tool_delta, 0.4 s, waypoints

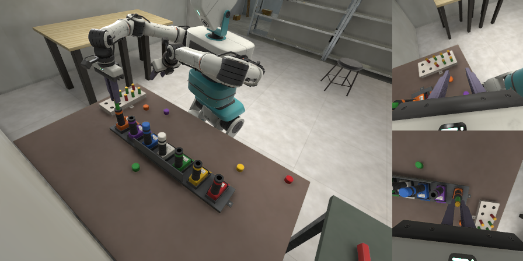R -314 539 714, 1 100 -1, -80 2 60, 16. L -156 521 917, -41 75 52, 79 0 61, 50. Base. Camera 747, 7 70 71, 100 -9 0

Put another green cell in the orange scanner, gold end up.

R500500522500500500484 L500500500
